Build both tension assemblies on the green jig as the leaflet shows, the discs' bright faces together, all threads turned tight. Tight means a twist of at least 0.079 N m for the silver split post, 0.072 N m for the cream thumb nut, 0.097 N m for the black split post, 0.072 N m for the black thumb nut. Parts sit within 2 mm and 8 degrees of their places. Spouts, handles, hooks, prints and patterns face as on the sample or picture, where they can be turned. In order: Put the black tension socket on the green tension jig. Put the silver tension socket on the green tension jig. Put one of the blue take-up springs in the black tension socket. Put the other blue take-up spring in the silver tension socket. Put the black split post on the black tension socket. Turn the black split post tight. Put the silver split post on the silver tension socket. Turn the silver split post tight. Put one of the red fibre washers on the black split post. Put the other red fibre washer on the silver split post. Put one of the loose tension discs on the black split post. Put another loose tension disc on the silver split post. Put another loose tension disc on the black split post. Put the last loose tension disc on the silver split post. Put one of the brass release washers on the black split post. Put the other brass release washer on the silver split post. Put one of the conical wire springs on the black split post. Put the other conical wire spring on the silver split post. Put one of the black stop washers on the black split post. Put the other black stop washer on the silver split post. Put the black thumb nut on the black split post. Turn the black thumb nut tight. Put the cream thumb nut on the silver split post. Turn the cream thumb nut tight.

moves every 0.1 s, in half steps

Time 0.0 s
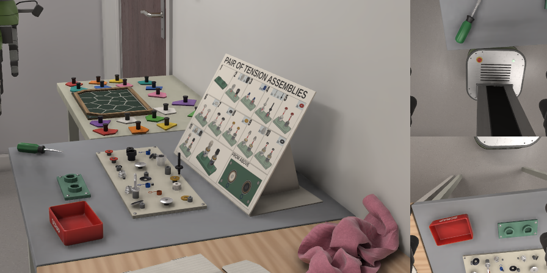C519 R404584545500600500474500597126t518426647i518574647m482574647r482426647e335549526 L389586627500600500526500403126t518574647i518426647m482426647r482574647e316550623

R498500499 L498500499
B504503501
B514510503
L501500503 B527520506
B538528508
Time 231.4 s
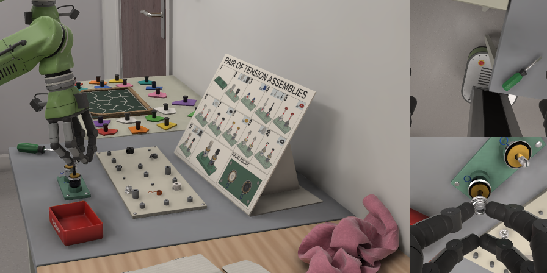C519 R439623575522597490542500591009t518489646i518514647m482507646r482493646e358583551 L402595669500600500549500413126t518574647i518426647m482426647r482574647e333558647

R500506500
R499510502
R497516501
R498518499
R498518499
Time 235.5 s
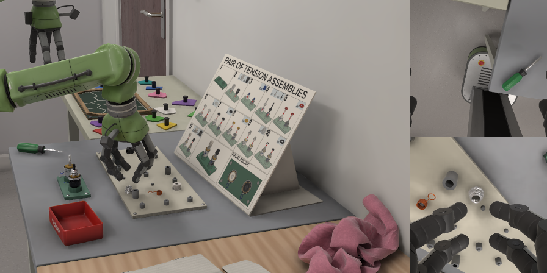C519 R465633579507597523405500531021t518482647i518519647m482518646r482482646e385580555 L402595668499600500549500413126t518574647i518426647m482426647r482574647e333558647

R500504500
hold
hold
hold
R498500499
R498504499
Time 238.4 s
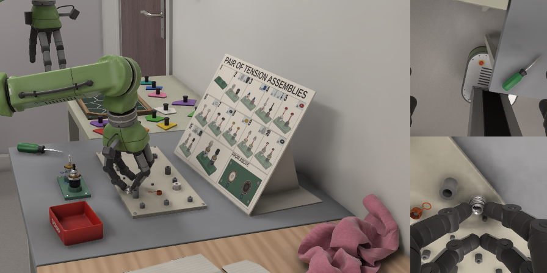C519 R466638579507597523404500529009t518487646i518512647m482507646r482494646e385581555 L402595668499600500549500413126t518574647i518426647m482426647r482574647e333558647

Rt500503499
R498494499i500496499
R496488500r500503499
R492480502
R481472507
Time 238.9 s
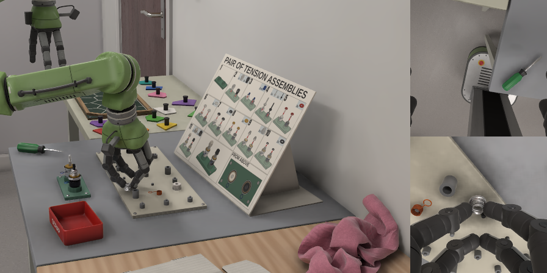C519 R465636580507597523404500529009t518487646i518512647m482507646r482494647e384581555 L402595668499600500549500413126t518574647i518426647m482426647r482574647e333558647

R466462514
R444458522500498500500
R425456531
R410460539499496502500
R402466541
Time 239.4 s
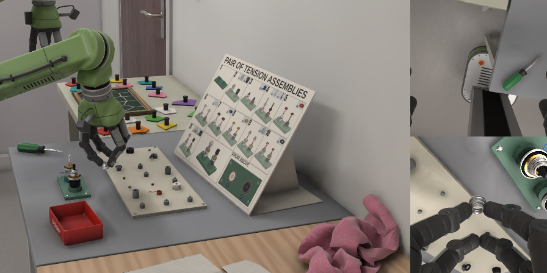C519 R450625586508597523404501528009t518487646i518512647m482507646r482494647e372581555 L402595668499600500549500413126t518574647i518426647m482426647r482574647e333558647

R409474538501496503500
R422482532
R442490526
R462496516500498500500
R479500508
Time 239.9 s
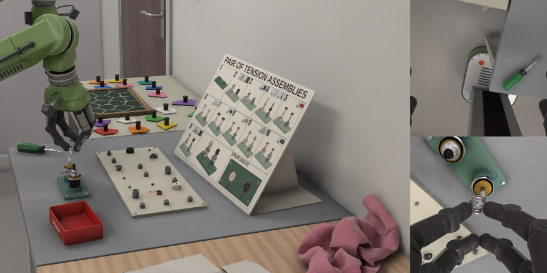C519 R432621594507597523403501526009t518487646i518512647m482507646r482494647e359581551 L402595669499600500549500413126t518574647i518426647m482426647r482574647e333558647

hold
R497500501502500501500
hold
hold
R498502499
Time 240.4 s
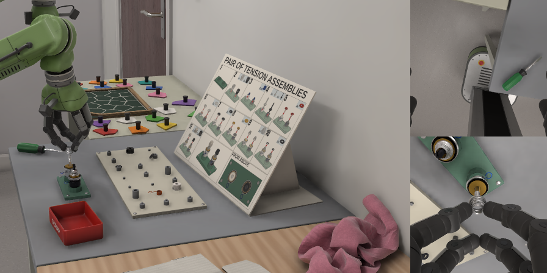C519 R431621594506597523403500526009t518487646i518512647m482507646r482494647e359581551 L402595669499600500549500413126t518574647i518426647m482426647r482574647e333558647

R497504501
R497504501
hold
R498504499
R498506499
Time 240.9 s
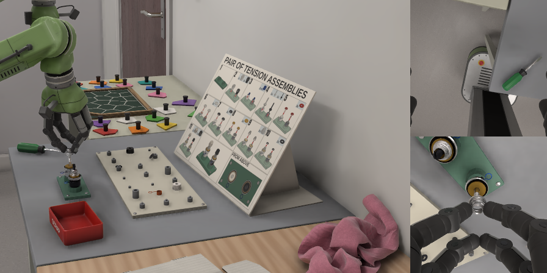C519 R431622594506597523403500526009t518487646i518512647m482507646r482494647e359581551 L402595669500600500549500413126t518574647i518426647m482426647r482574647e333558647

R498506499
R500504500
R500504500
R498506499
R498510499
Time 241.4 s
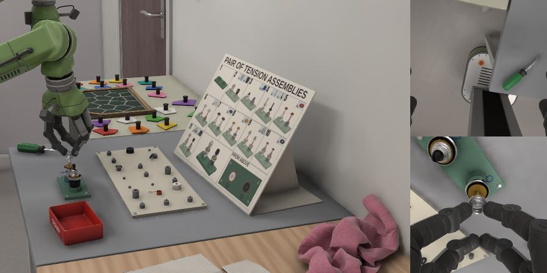C519 R431624594506597523403500526009t518487646i518512647m482507646r482494647e358582551 L402595669500600500549500413126t518574647i518426647m482426647r482574647e333558647

R497516501
R498518499
R498518499
R498512499
R498508499
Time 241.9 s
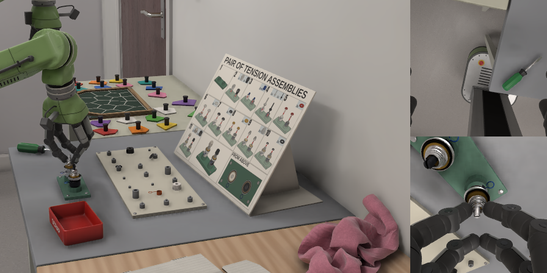C519 R431628594506597523403500526009t518487646i518512647m482507646r482494647e358582551 L402595669500600500549500413126t518574647i518426647m482426647r482574647e333558647

hold
hold
hold
Rt500501499i500498499m500499499r500501499
Rt500499500i500499500m500499500r500501500
Ri500501500m500501500r500499500
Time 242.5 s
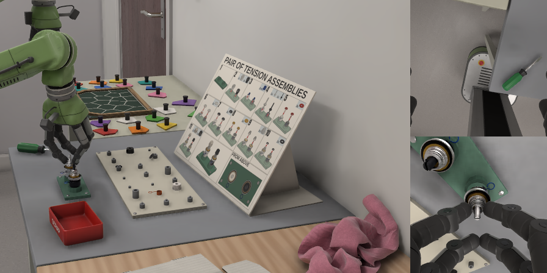C519 R431629594506597523403500526010t518486646i518512647m482508647r482493647e358582551 L402595669500600500549500413126t518574647i518426647m482426647r482574647e333558647

Rt500499500i500502500m500502500r500498500
Rt500498500i500503500m500503500r500497500
hold
Rt500499500i500501500m500505500r500494500
Rt500501500r500494500
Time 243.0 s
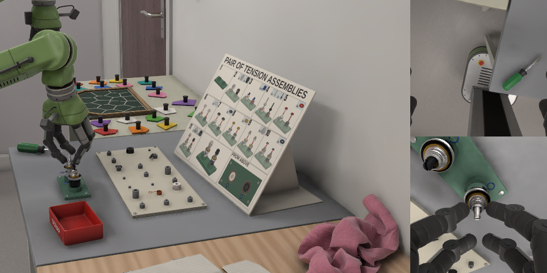C519 R431629594506597523403500526015t518484646i518515647m482512647r482489647e358582551 L402595669500600500549500413126t518574647i518426647m482426647r482574647e333558647

R497496501m500504500
R497488501
R500478500498500499500
R502470501496498500500
R505470503491496499500
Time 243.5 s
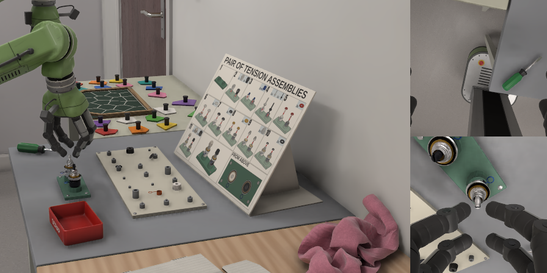C519 R432624595507597521403501525014t518485646i518515647m482515647r482485647e359582551 L402595668500600500549500413126t518574647i518426647m482426647r482574647e333558647

R512480507484494500500
R515492509482494498500
R514498508484494500500
R507502504489496498500
R502500501
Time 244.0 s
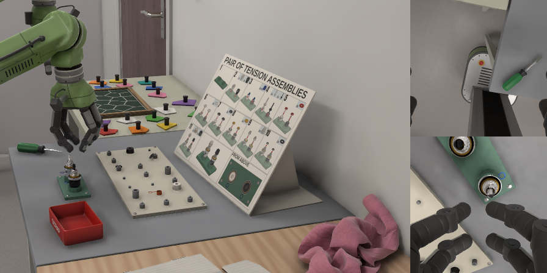C519 R435623596507599509402505520014t518485646i518515647m482515647r482485647e365580554 L402595669499600500549500413126t518574647i518426647m482426647r482574647e333558647

hold
R498498499500500500500
hold
hold
Rt500497502i500503501m500503501r500497501
Rt500483505i500517504m500517504r500483504
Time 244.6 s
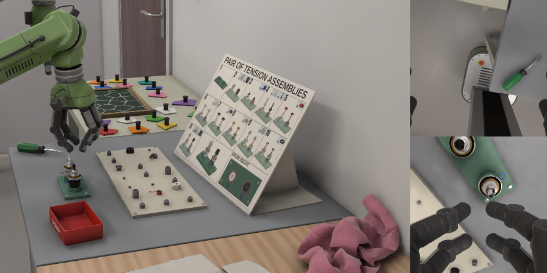C519 R435623596507599509402505520015t518485647i518515647m482515647r482485647e365580554 L402595669499600500549500413126t518574647i518426647m482426647r482574647e333558647

Rt500466505i500538504m500538505r500462505
Rt500451500i500546500m500550500r500454501
Rt500459496i500543496m500543496r500457496
Rt500475495i500527495
Rt500489496r500487496
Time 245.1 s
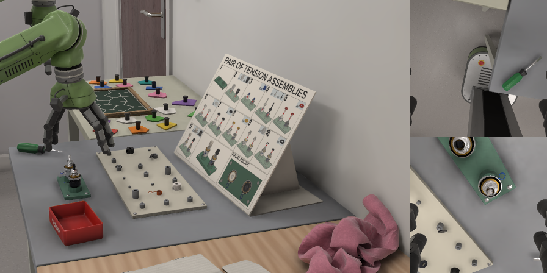C519 R435623596507599509402505520124t518430648i518570648m482570648r482430649e365580554 L402595669500600500549500413126t518574647i518426647m482426647r482574647e333558647

hold
Rt500498499
Rt501500500
Rt500512501i500495500m500495500r500505500
Rt500513501i500489500m500489500r500511500
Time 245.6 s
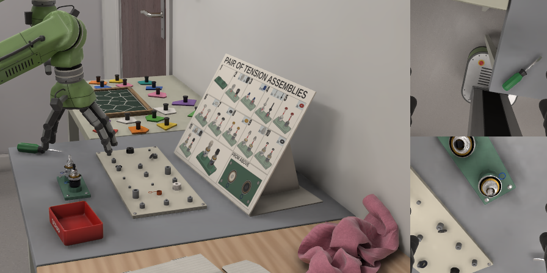C519 R435623596507599509402505520126t519428647i518573647m482572647r482428647e365580554 L402595669499600500549500413126t518574647i518426647m482426647r482574647e333558647

R500500500497500501500t500511499i500489499m500490499r500511499
R502500501496498500500t500507499i500490499m500491499r500510499
R503498502494498499500t500505499i500490499m500490499r500511499
R505498503491498499500t500504500i500488500m500489500r500512500
R507498504490496501500t500505500i500488500m500488500r500513500
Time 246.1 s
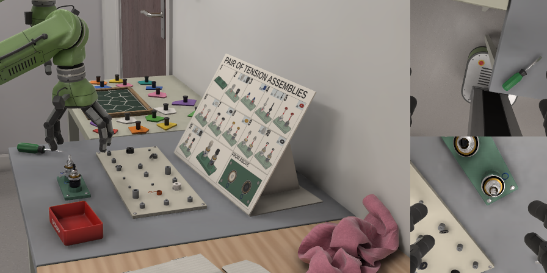C519 R436623596507600504402506519095t519443646i518555646m482555647r482446646e367580556 L402595669500600500549500413126t518574647i518426647m482426647r482574647e333558647

R509500505488496500500t500506500i500487497m500488498r500513496
R510500506487496499500t500508500i500488493m500488494r500513491
R511500505485494498500t500508500i500487487m500487488r500513485
R513498506484494500500t500509498i500488487m500487486r500512488
R514496508481494500500t500509494i500489491m500489490r500511493
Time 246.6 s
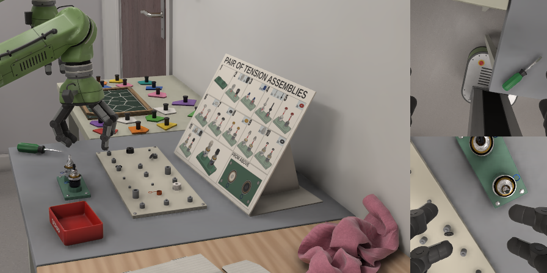C519 R439623598507599492401508513063t519454646i518533635m482534636r482468633e373578560 L402595669499600500549500413126t518574647i518426647m482426647r482574647e333558647

R515498509480494502500t500509491i500490496m500490495r500511498
R515498509478492501500t500510488i500491499m500491499r500511500
R515498509478492501500t500511490i500489500m500488500r500507500
R515500509478492501500t500510494i500495500m500495500r500505500
R518500509478492501500t500507498i500495500m500494500r500504500
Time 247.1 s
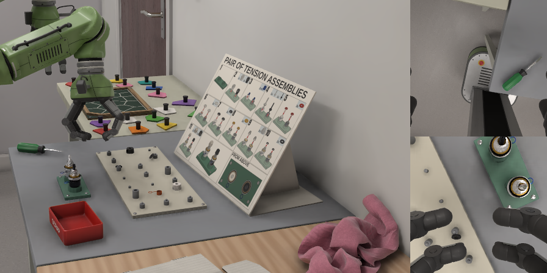C519 R444623600507596473400509505032t518471632i518519631m482519631r482481631e381574568 L402595669500600500549500413126t518574647i518426647m482426647r482574647e333558647

R518500509478494501500t500506499i500497500
R515502509478494501500t500506500
R515504509477492503500t500507500
R516506508479492504500t500506500
R518508509480494502500t500501499i500498499m500499499r500501499
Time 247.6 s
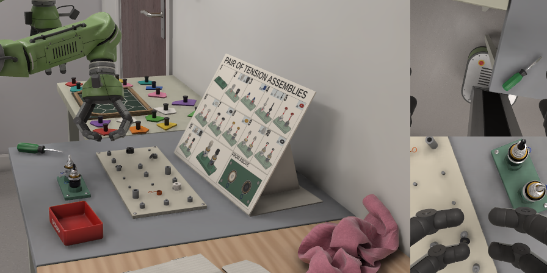C519 R449624602507589455400506497019t519481631i518517631m482516631r482483631e388570577 L402595669500600500549500413126t518574647i518426647m482426647r482574647e333558647

R516512508480494502500t500500499i500497499m500497499r500503499
R515514507482494503500t500502500i500500499m500500499r500501500
R513516506483494501500t500502499i500499499m500498499r500502499
R511518505485496502500t500502500i500501500m500501500r500499500
R509518505487496502500t500501500i500501501
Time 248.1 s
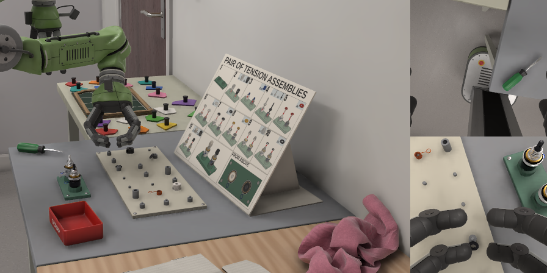C519 R453627603507581442400503492016t518483630i518515630m482515630r482485630e395567586 L402595669500600500549500413126t518574647i518426647m482426647r482574647e333558647

R507520504490496501500
R505520503492496502500
R506518501493498503500
R504514500494498501500
R503514499
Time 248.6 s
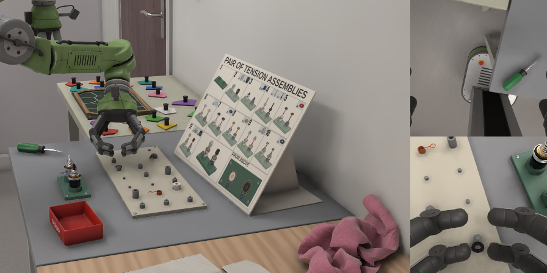C519 R455632604507575435401500489016t519484630i518516631m482516630r482484630e399564591 L402595669500600500549500413126t518574647i518426647m482426647r482574647e333558647

R500512500498500499500
R498508499
R498504499
R499502497
hold
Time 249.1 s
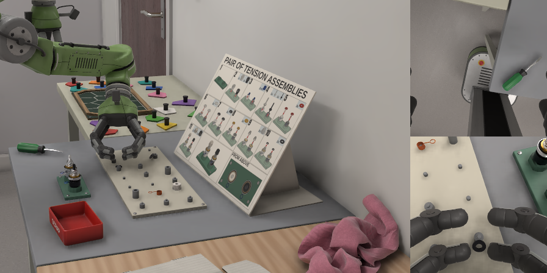C519 R455635604507574434401500489016t519484630i518516631m482516630r482484630e400564593 L402595669500600500549500413126t518574647i518426647m482426647r482574647e333558647

hold
R498500499
hold
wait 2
R499502497
R499508497
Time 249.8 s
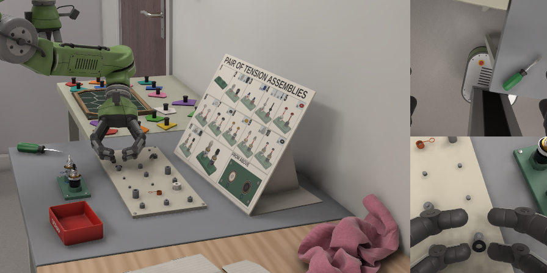C519 R455635604507574434401500489016t519484630i518516631m482516630r482484630e400564593 L402595669500600500549500413126t518574647i518426647m482426647r482574647e333558647

R499512497
R498512499
R497512498
R497510498
R498504499500500500500
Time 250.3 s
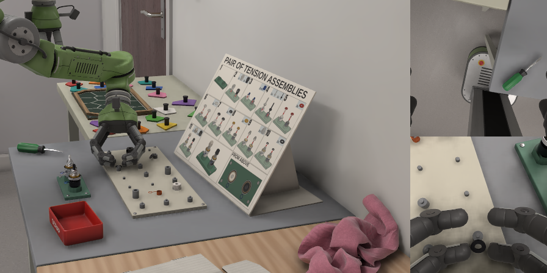C519 R455639604507574434401500489016t519484630i518516631m482516630r482484630e401564593 L402595669500600500549500413126t518574647i518426647m482426647r482574647e333558647

hold
R499500497
hold
hold
Rt500503500i500497500m500498500r500502500
Rt500505500i500495500m500496500r500504500
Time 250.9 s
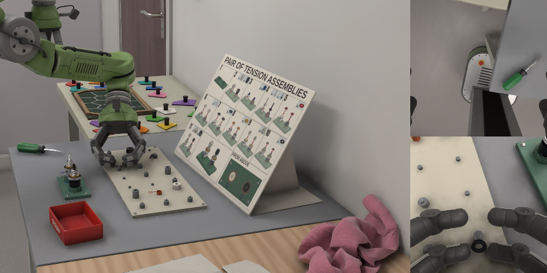C519 R455639604507574433401500489015t519484630i518515631m482515630r482485630e401564594 L402595669500600500549500413126t518574647i518426647m482426647r482574647e333558647

Rt500505500i500495500r500504500
Rt500504500i500495500m500496500r500505500
Rt500503500i500495500m500501500r500499500
Rt500503500i500495500m500501500r500499500
Rt500503500i500495500
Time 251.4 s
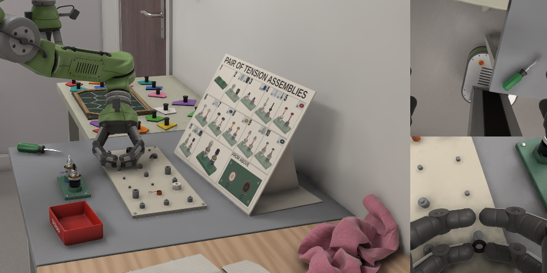C519 R455639604507574433401500489001t519491630i518508631m482513630r482487631e401564594 L402595669500600500549500413126t518574647i518426647m482426647r482574647e333558647

Rt500504500i500496500
Rt500504500
Rt500500499i500497498m500498499r500502499
Rt500501498i500495497m500496498r500505498
hold
Rm500496499
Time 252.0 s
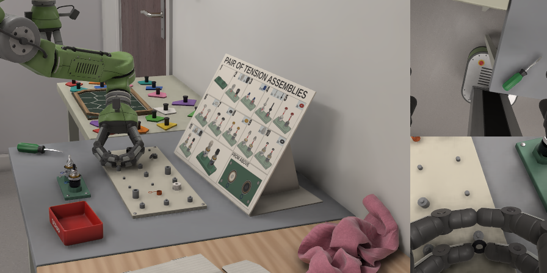C519 R455639604507574433401500489000t519492630i518505631m482513630r482488630e401564594 L402595669500600500549500413126t518574647i518426647m482426647r482574647e333558647

hold
hold
hold
hold
R498496499
R498490496i500497498
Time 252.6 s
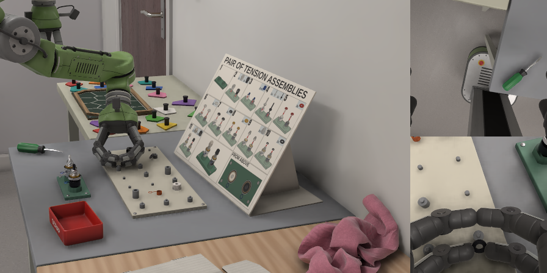C519 R455639604507574433401500489000t519492630i518505631m482513631r482488630e401564594 L402595669500600500549500413126t518574647i518426647m482426647r482574647e333558647

R495482492503500499500t500501499
R492474486507500500500
R485466474515500502500
R477460460524500503500
R469462443531500503500
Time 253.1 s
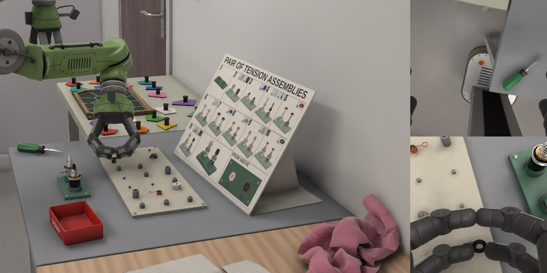C519 R453633601507580440401500489000t519492630i518505630m482513631r482488630e394569583 L402595669499600500549500413126t518574647i518426647m482426647r482574647e333558647

R462468432537502504500
R458476427541502506500
R459484426544502506500
R459492426544502506500
R461496429541502506500i500498498
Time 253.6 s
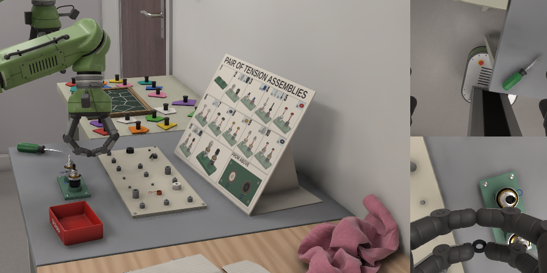C519 R442627583503597476400501490000t519492630i518505630m482513631r482488630e374576559 L402595668500600500549500413126t518574647i518426647m482426647r482574647e333558647

R467498440535502505500
R471500452528500503500
R479500469520500503500
R488500481511500502500
R494500491
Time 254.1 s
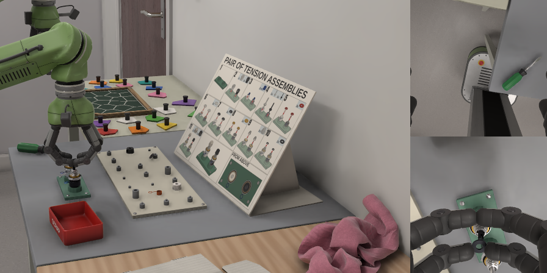C519 R436627572500600500400500491000t519492630i518505630m482513631r482488630e363578553 L402595668500600500549500413126t518574647i518426647m482426647r482574647e333558647

hold
R498500499500500500500
hold
hold
R500502500
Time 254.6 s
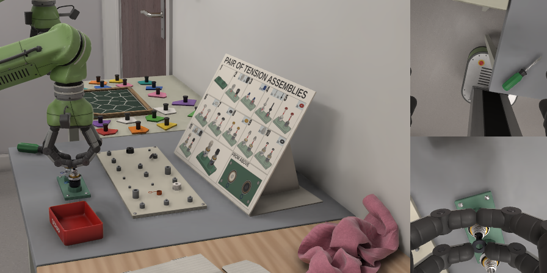C519 R436627572500600500400500491000t519492630i518505630m482513631r482488630e363578553 L402595669499600500549500413126t518574647i518426647m482426647r482574647e333558647

R500504500
R500504500
R498504499
R498504499
R497504501
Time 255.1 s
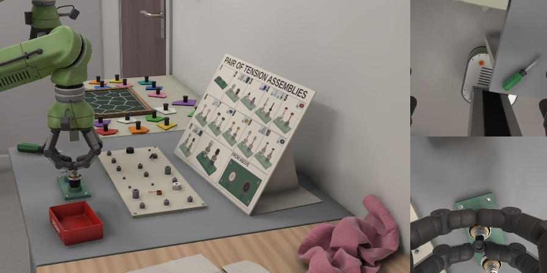C519 R436628572500600500400500491000t519492630i518505630m482513631r482488630e363578553 L402595669499600500549500413126t518574647i518426647m482426647r482574647e333558647

R497504501
R498506499
hold
R498504499
R498506499
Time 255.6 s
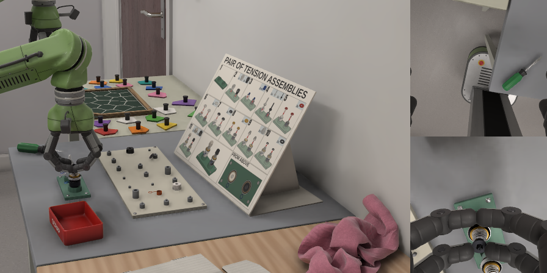C519 R436630572500600500400500491000t519492630i518505630m482513631r482488630e362578553 L402595669499600500549500413126t518574647i518426647m482426647r482574647e333558647

R498508499
R497508501
hold
R500502500
hold
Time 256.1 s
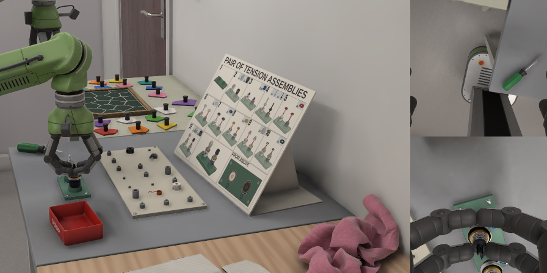C519 R436632572500600500400500491000t519492630i518505630m482513631r482488630e362579553 L402595669500600500549500413126t518574647i518426647m482426647r482574647e333558647

hold
hold
hold
hold
hold
hold
hold
hold
hold
hold
hold
hold
hold
hold
hold
Ri500498499
hold
hold
hold
Rt500501499
hold
hold
hold
hold
hold
hold
hold
hold
hold
hold
hold
hold
hold
hold
Ri500497499
hold
hold
hold
hold
hold
hold
hold
hold
hold
hold
hold
hold
hold
hold
hold
hold
hold
Ri500498498
hold
hold
Ri500498499
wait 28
Ri500497499
hold
hold
hold
hold
hold
hold
hold
hold
hold
hold
hold
hold
hold
hold
hold
Ri500498499
hold
hold
hold
hold
hold
hold
hold
hold
hold
hold
hold
hold
hold
hold
hold
hold
hold
hold
hold
hold
hold
hold
Rt500501500
hold
hold
Rt500501499
hold
hold
hold
hold
hold
hold
hold
hold
hold
hold
hold
hold
hold
hold
hold
Rt500502499
hold
hold
hold
hold
hold
hold
